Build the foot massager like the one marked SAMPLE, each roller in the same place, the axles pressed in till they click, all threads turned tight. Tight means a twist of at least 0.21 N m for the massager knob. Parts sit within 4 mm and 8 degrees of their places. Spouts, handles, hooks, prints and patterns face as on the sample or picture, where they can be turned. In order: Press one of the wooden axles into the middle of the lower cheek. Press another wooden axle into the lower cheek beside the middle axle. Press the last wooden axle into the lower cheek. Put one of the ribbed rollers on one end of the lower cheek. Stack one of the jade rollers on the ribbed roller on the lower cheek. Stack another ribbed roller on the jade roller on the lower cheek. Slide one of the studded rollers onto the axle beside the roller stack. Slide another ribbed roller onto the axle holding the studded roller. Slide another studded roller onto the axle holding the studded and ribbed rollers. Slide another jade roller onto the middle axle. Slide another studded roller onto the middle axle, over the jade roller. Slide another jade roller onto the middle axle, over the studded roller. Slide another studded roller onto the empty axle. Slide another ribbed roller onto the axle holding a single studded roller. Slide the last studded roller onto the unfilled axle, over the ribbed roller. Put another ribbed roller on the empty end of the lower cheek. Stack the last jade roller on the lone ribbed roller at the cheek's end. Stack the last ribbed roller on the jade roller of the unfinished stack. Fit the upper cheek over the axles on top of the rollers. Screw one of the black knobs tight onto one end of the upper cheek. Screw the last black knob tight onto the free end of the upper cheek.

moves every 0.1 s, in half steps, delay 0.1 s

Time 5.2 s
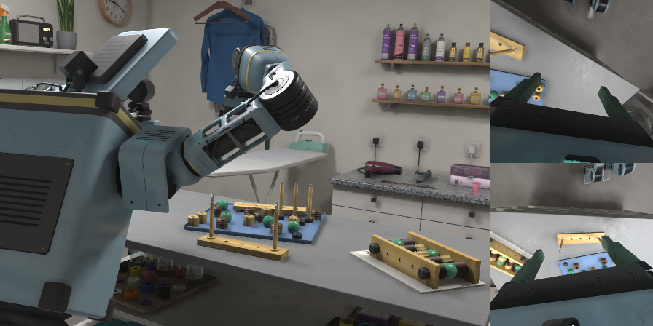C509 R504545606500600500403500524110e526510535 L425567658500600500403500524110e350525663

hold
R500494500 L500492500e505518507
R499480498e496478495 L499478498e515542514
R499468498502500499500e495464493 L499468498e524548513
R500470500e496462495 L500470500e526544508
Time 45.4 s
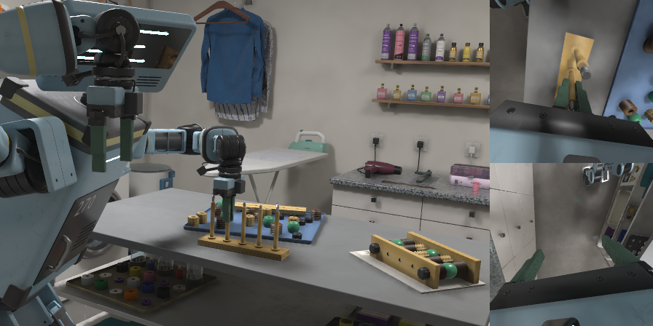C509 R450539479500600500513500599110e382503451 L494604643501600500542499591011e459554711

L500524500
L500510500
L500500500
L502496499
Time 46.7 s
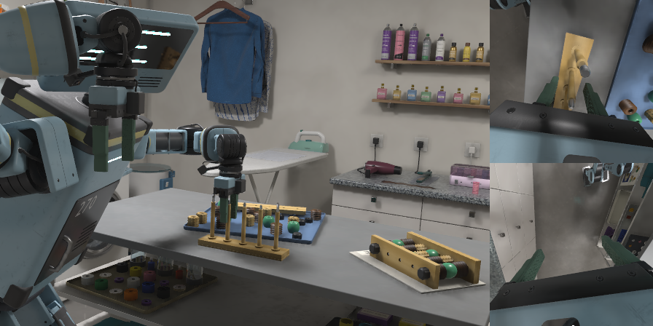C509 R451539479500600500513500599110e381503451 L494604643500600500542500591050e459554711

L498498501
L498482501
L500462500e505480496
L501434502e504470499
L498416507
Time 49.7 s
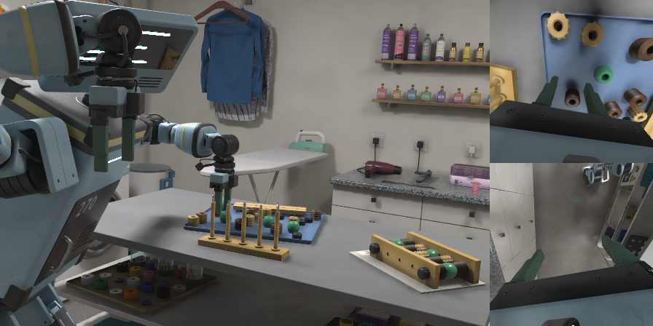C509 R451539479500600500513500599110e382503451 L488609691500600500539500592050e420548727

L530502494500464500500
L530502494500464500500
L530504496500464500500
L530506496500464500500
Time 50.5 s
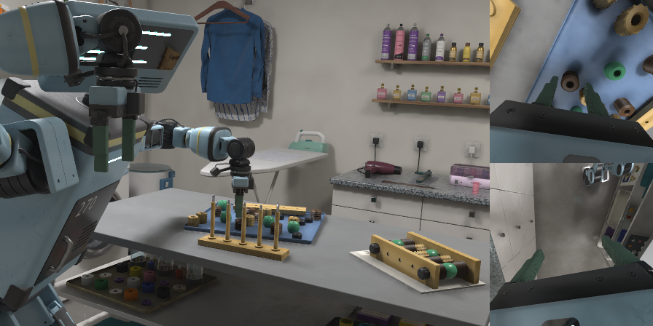C509 R451539479500600500513500599110e382503451 L501611689500600500488500599050e433552724

L504528499
L500516500
L500506500
hold
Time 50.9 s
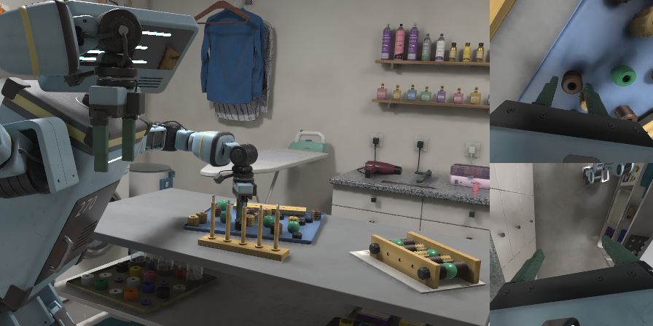C509 R451539479500600500513500599110e382503451 L503616689500600500480500598050e435553723

hold
L500500500500500500475
hold
hold
hold
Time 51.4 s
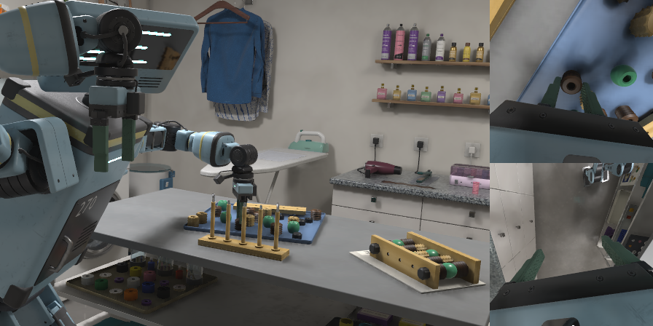C509 R451539479500600500513500599110e382503451 L503616689500600500480500598039e435553723

L500496500
L500484500
L497468497
L490448482500502500500
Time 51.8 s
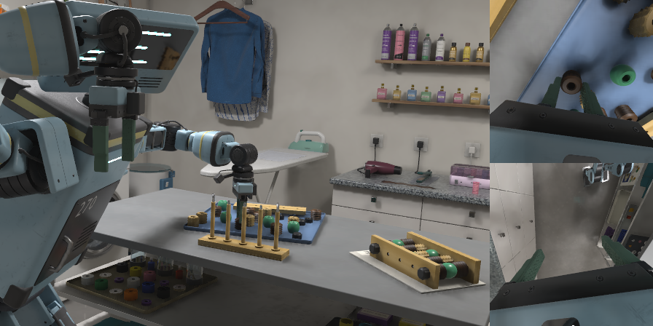C509 R451539479500600500513500599110e382503451 L503615689500600500480500598038e435553724

L482434466500506500500
L475430452500518500500
L472434444500530500500
L470438438501534502500
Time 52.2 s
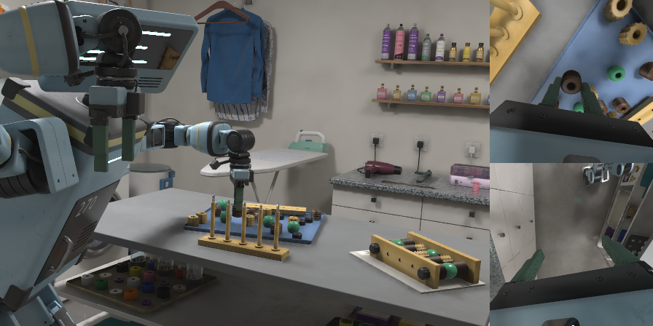C509 R451539479500600500513500599110e382503451 L499602682500600500486500599038e434551724

L468442439501536502500
L468442439500536500500
L468442439500536500500
L468442437500536500500
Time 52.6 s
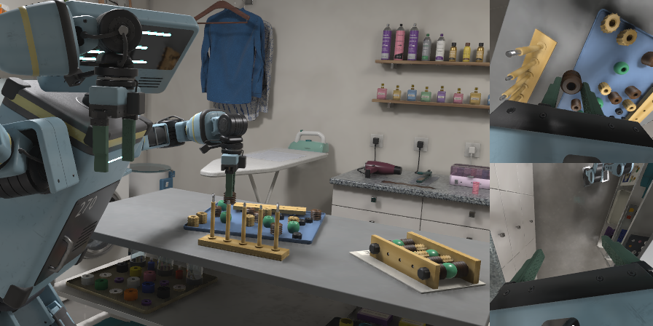C509 R451539479499600500513500599110e382503451 L493589669500600500513500599038e439550722

L468444437499534503500
L468448437499528503500e546482480
L469456441500522500500
L475474454500512500500
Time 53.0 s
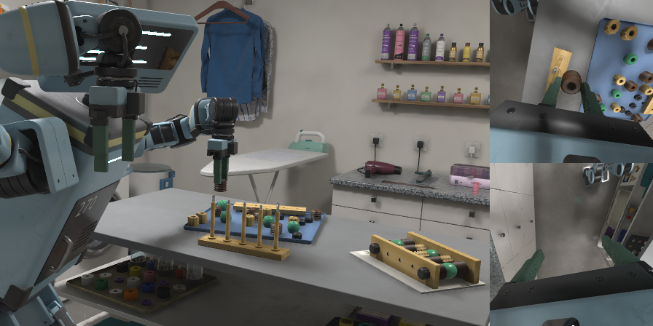C509 R451539479499600500513500599110e382503451 L486577656500600500536500593038e449548718

L483496470
L493510486
L499516496
L500516500
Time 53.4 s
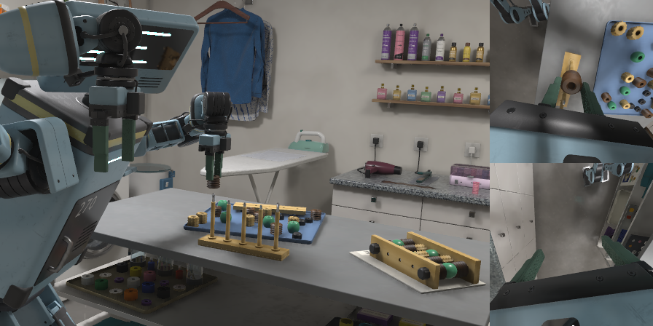C509 R451539479499600500513500599110e382503451 L482575649500600500541500591038e454546715

L500514500
L500510500
L500506500
hold
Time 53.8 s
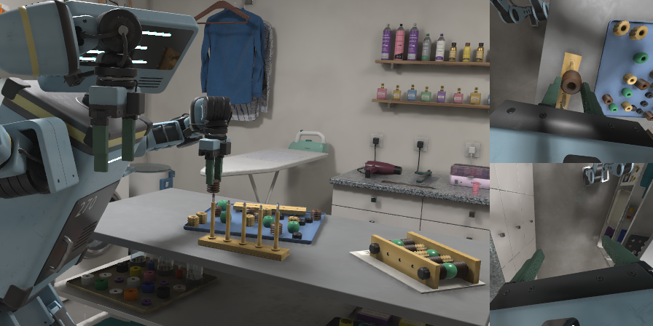C509 R451539479500600500513500599110e382503451 L482578649500600500541500591038e453547715

hold
hold
L502512499
L504526501
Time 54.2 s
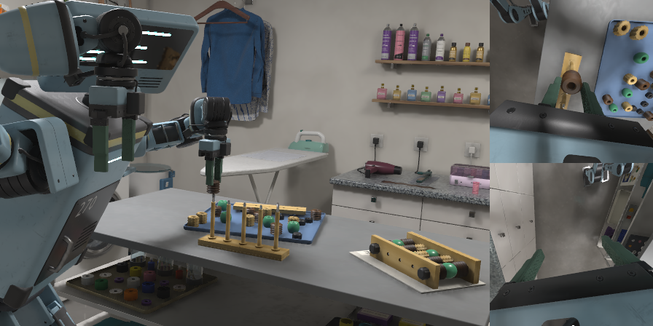C509 R451539479500600500513500599110e382503451 L482578649500600500541500591038e453547715

L503534501
L500534500
L500538500
L500544500
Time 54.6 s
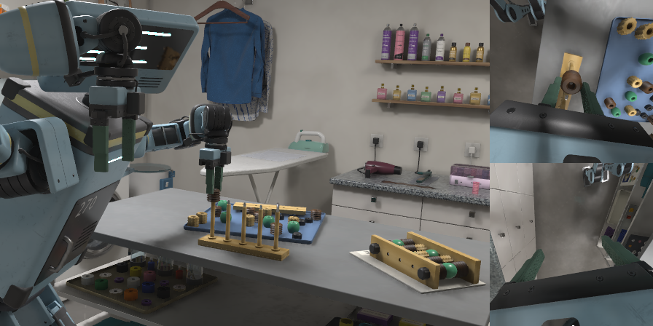C509 R451539479500600500513500599110e382503451 L482587649500600500541500591038e452550716

L500554500
L500564500
L500564500
L500556500
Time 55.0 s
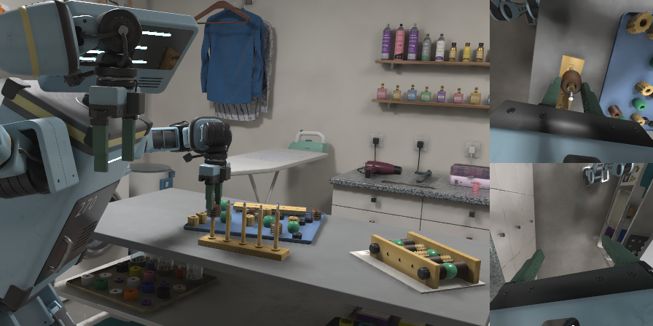C509 R451539479500600500513500599110e382503451 L482598649500600500541500591038e450553717

L500542500
L500526500
L500512500
hold
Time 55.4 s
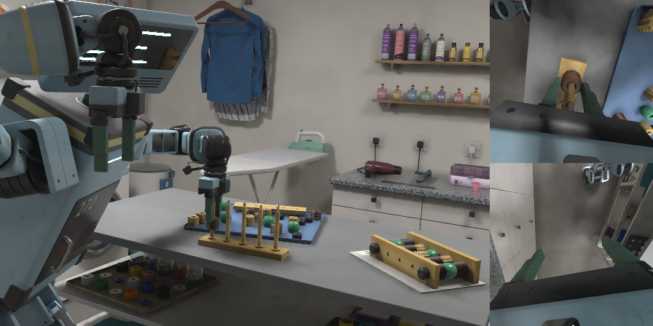C509 R451539479500600500513500599110e382503451 L482606649500600500541500591038e449556717

hold
hold
L500500500500500500512
hold
hold
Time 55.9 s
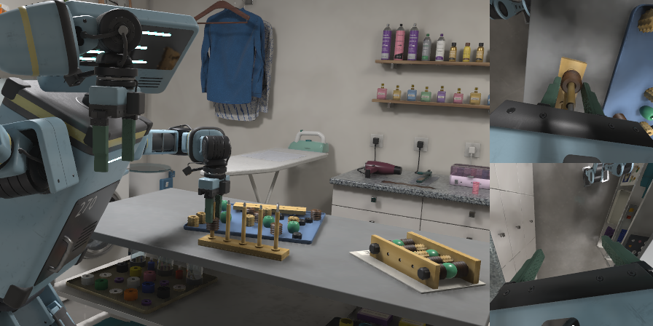C509 R451539479500600500513500599110e382503451 L482606649500600500541500591047e449556718

hold
L500490500
L500474500
L500452500
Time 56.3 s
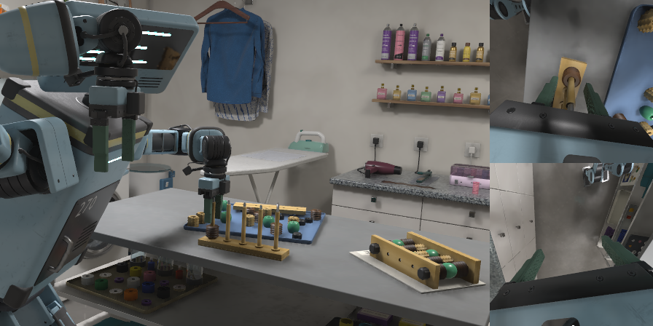C509 R451539479500600500513500599110e382503451 L482605649500600500541500591050e449556718

L500428500
L502414506e504470501
L501416515
L503434527
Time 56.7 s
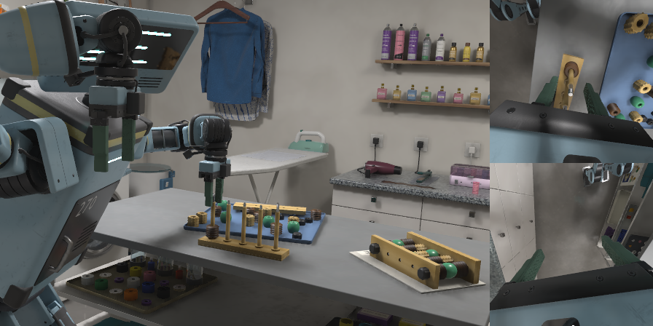C509 R451539479500600500513500599110e382503451 L483591649500600500541500591050e450551717

L504466541
L508496561
L510518577
L512532589
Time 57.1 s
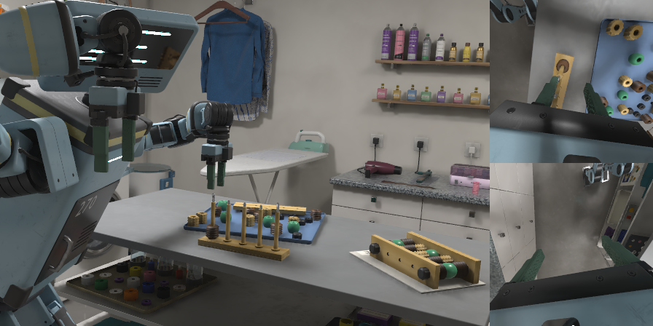C509 R451539479499600500513500599110e382503451 L483582658500600500541500591050e444549720

L511540593
L511542593
L513542593
L513544593
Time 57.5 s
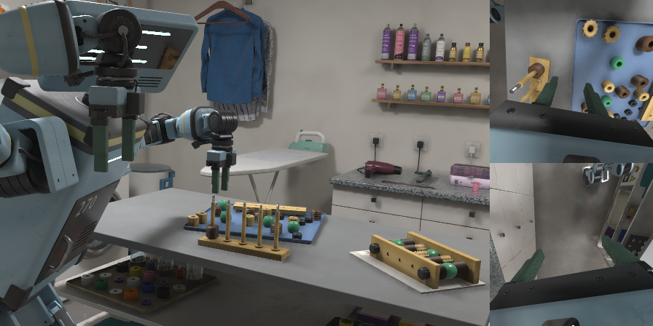C509 R451539479500600500513500599110e382503451 L486590677499600500541500591050e428548725

L511544593501502497500e452498508
L511542592
L511542587
L510540571
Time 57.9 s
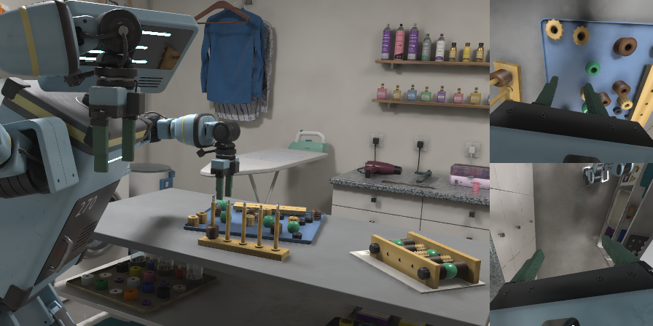C509 R451539479500600500513500599110e382503451 L488600697500600500542500591050e417547727

L507534551
L504526528
L501520510
L501514502
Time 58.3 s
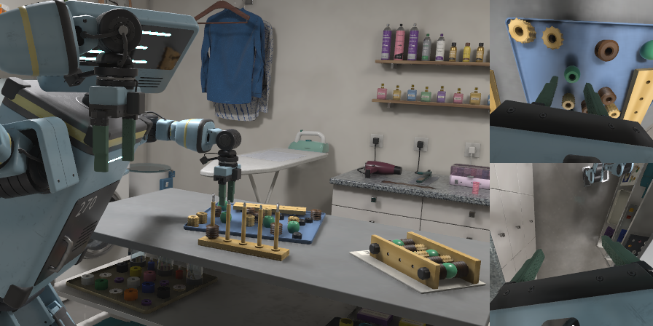C509 R451539479500600500513500599110e382503451 L489607709500600500542500591050e415546727

L502510499
hold
L499502498
hold
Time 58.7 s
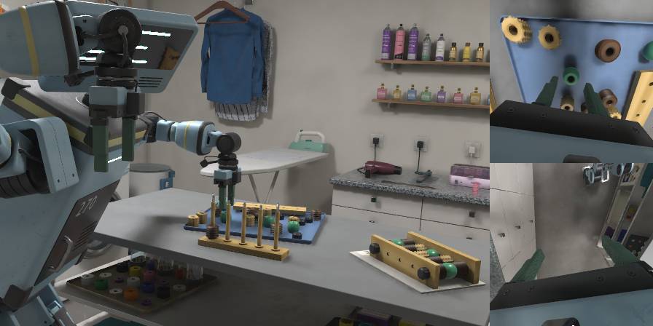C509 R451539479500600500513500599110e382503451 L490609709500600500542500591050e415546727

hold
hold
L500510500
L500522500
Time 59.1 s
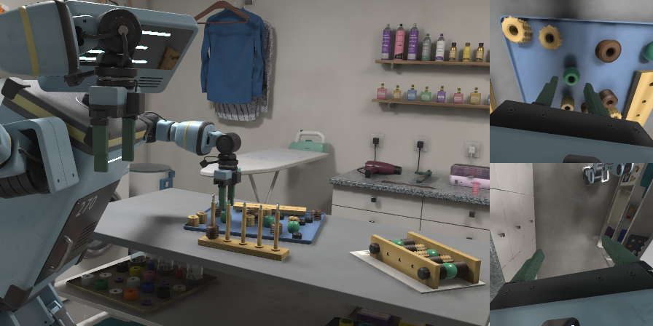C509 R451539479500600500513500599110e382503451 L489610709500600500542500591050e415546727

L500532500
L500534500
L500528500
L500520500
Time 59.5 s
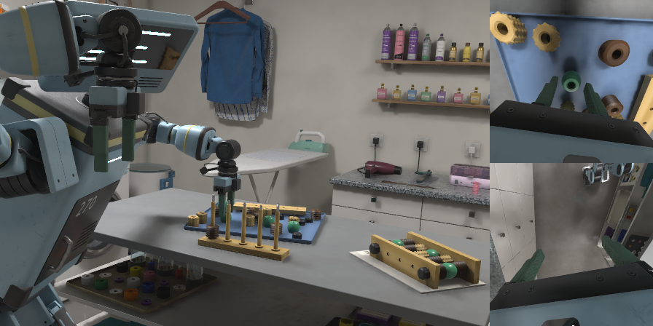C509 R451539479500600500513500599110e382503451 L489617709500600500542500591050e416547727

L500512500
hold
hold
hold
L499498498500500500475
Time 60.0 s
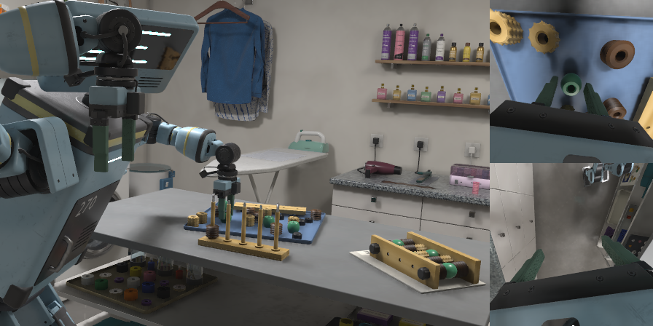C509 R451539479500600500513500599110e382503451 L489618709500600500542500591050e417547727

hold
L500500500
hold
L500492500
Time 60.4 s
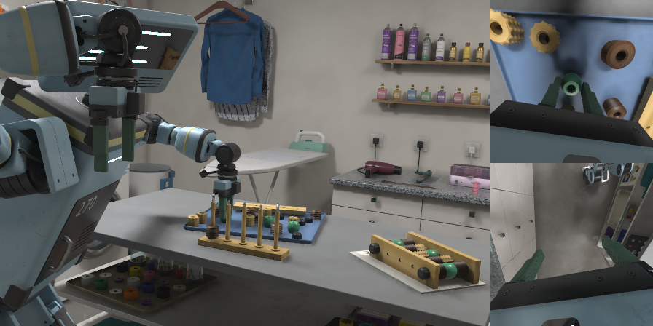C509 R451539479500600500513500599110e382503451 L489618709500600500542500591039e417547727

L499476498
L499454484
L494438460
L492432435
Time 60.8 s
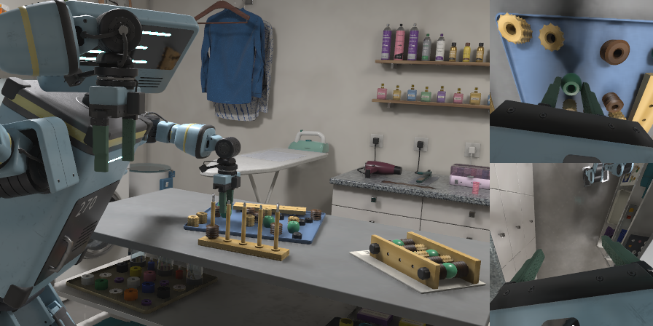C509 R451539479500600500513500599110e382503451 L489611706500600500542499591039e416546727

L490434417
L489438408
L488440405
L488442405
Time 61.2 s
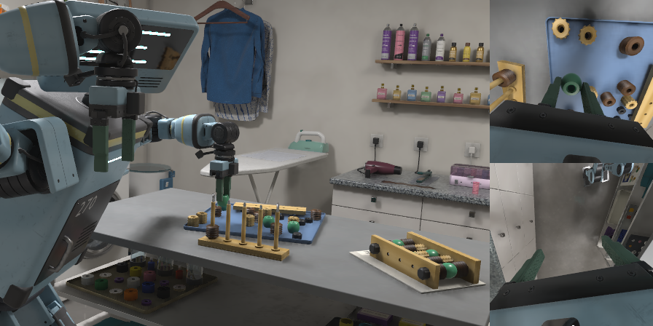C509 R451539479500600500513500599110e382503451 L487597689500600501542499591039e419547727

L488442405
L488442405
L488442405e585502477
L487446407499500503500e589494469
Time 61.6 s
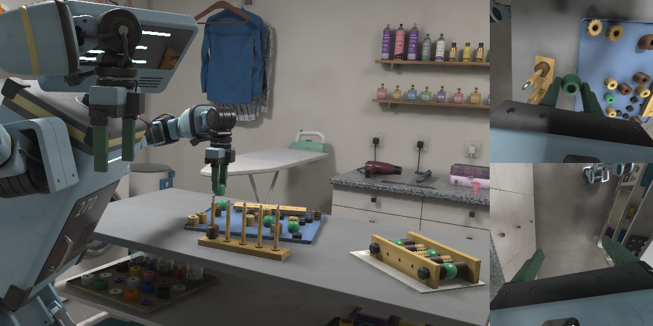C509 R451539479499600500513500599110e382503451 L485585668501600501542499591039e433549724

L488450411e587486463
L491464427e574492464
L495484449e548496475
L496504472
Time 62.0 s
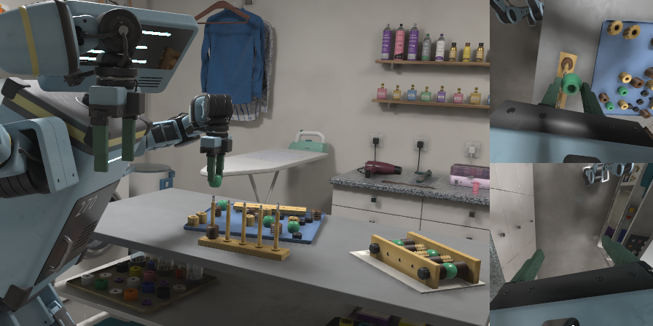C509 R451539479499600500513500599110e382503451 L483576651500600501542499591039e451547717

L498512488
L499516498
L501514502
L501512502
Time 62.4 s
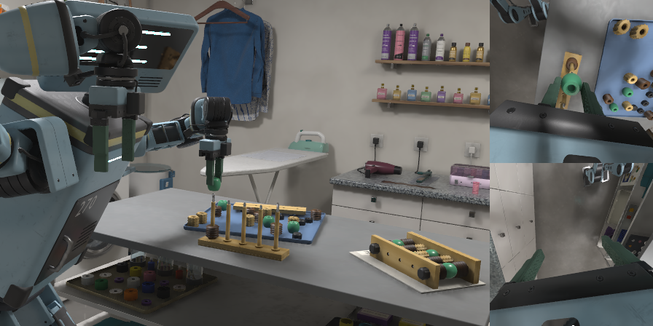C509 R451539479500600500513500599110e382503451 L482578648500600500542500591039e454547715

L500508500
hold
hold
hold
L498512501
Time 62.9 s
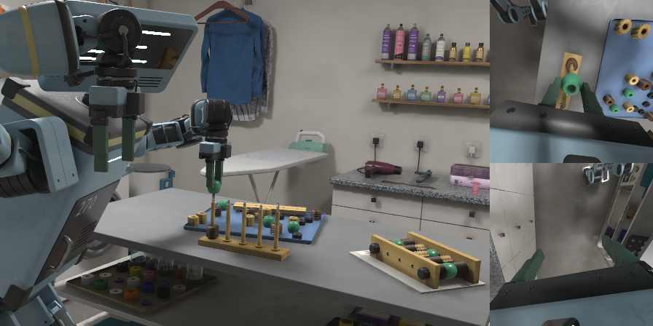C509 R451539479500600500513500599110e382503451 L482580648500600500542500591039e453548715

L498524501
L498530501
L500532500
L500534500
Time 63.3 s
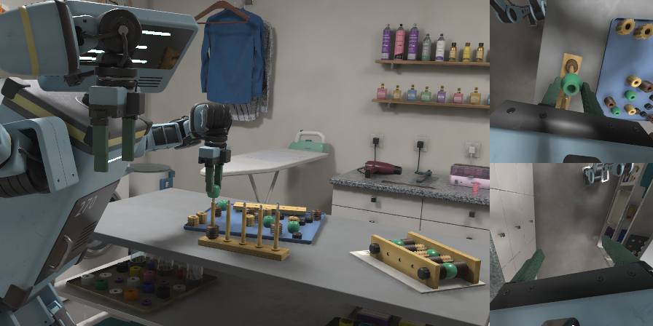C509 R451539479500600500513500599110e382503451 L482584649500600500542500591039e452549716

L500538500
L500546500
L501554502
L500556500
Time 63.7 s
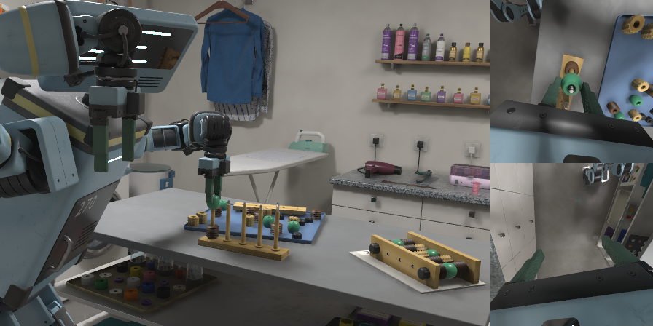C509 R451539479500600500513500599110e382503451 L482592649500600500542500591039e451552717

L500550500
L500538500
L500524500
hold
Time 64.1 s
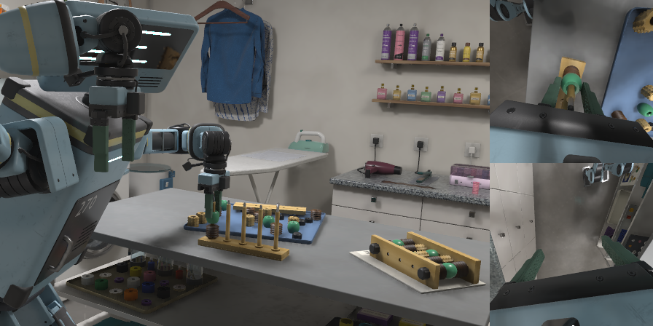C509 R451539479500600500513500599110e382503451 L482604649500600500542500591039e449555717

L500502500
hold
hold
L500500500500500500512
hold
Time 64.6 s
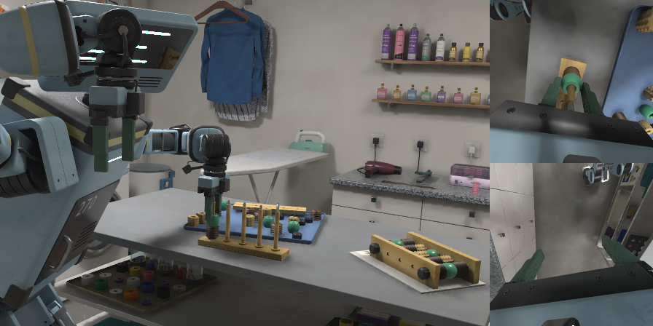C509 R451539479500600500513500599110e382503451 L482605649500600500542500591039e449555717

hold
hold
L500490500
L500472500
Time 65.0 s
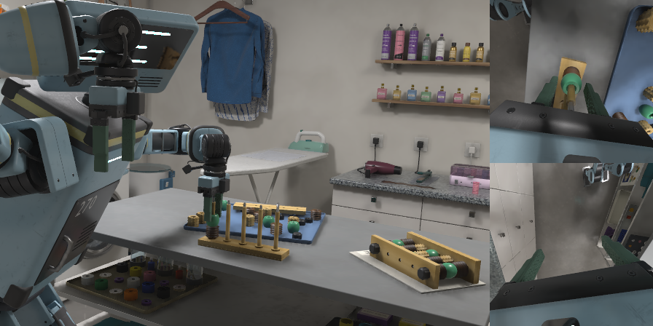C509 R451539479500600500513500599110e382503451 L482604649500600500542500591051e449555717

L500446500
L503418501
L508410506e511472496
L517420511e509472497
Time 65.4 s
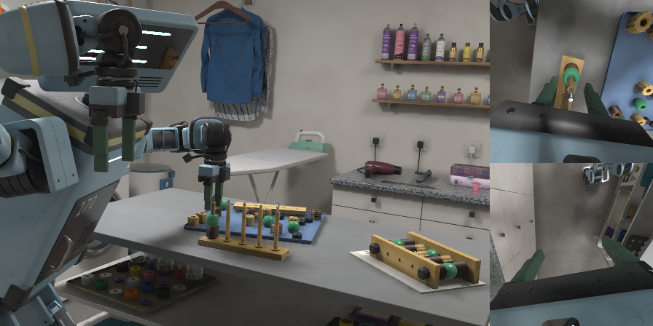C509 R451539479500600500513500599110e382503451 L483591649500600500542500591051e451551717

L533450520
L552486533
L566516543
L577534551
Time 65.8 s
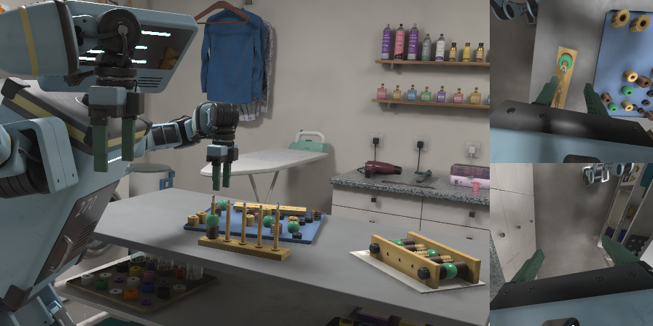C509 R451539479500600500513500599110e382503451 L489582653500600500542500591051e452549716

L585544555
L587548555
L587550555
L587552555
